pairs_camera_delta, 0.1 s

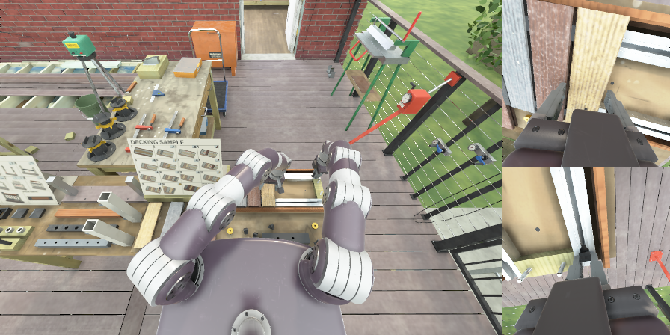R 366 38 1016, 1 57 82, -1 -82 57, 19. L 90 102 946, -17 56 81, 99 9 14, 75. Base. Head 0 55. Camera 908, 0 -57 -82

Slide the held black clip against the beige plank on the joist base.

R: position x=-38 y=+1 z=+0 rotation rx=-0.1 ry=+0.0 rz=+0.0 grip=-19 | L: position x=+0 y=-7 z=-10 rotation rx=-0.1 ry=+5.3 rz=-3.7 | base forward=+0 left=+0 turn_left=+0.0
